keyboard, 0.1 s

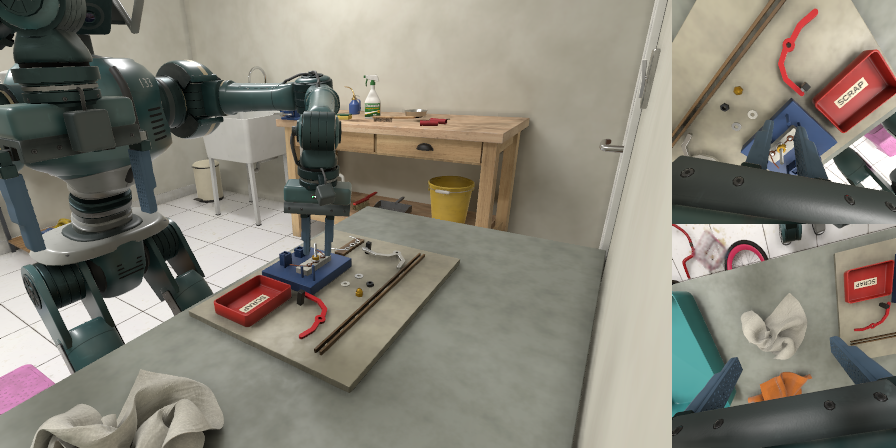R -262 148 409, 0 100 0, 56 0 83, 110. L -44 311 669, -6 100 4, -100 -7 6, 26. Base. Camera 413, -1 37 93, 100 3 0

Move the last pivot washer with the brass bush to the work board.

L> a2 r1 w16 k1 e8 l1
